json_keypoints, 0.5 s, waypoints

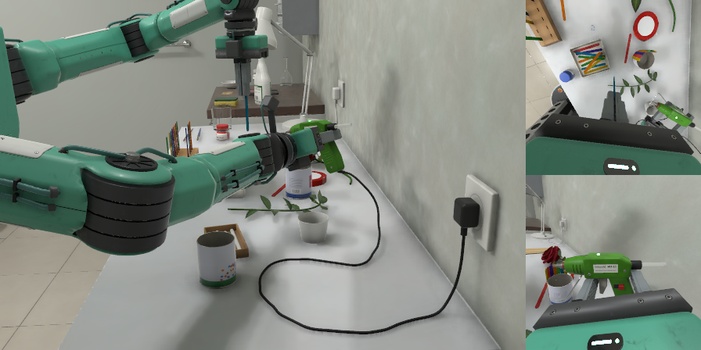R 735 241 181, 68 73 -3, 69 -62 37, 55. L 566 383 267, 0 1 -100, 91 -42 0, 1. Base. Camera 636 -802 438, -3 95 -30, 100 2 -4
{"right": {"points": [653.3, 153.2, 185.1, 708.7, 264.6, 167.1, 760.6, 217.9, 195.2]}, "left": {"points": [565.7, 382.1, 386.5, 575.7, 378.6, 266.6, 556.7, 387.5, 266.5]}, "base": [0.0, 0.0, 0.000]}

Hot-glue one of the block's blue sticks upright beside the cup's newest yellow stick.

{"right": {"points": [653.1, 153.2, 185.8, 708.4, 264.7, 167.8, 760.4, 218.0, 195.9]}, "left": {"points": [649.3, 293.1, 381.7, 659.1, 288.2, 261.8, 642.3, 299.2, 261.7]}, "base": [0.1, -0.1, 0.000]}
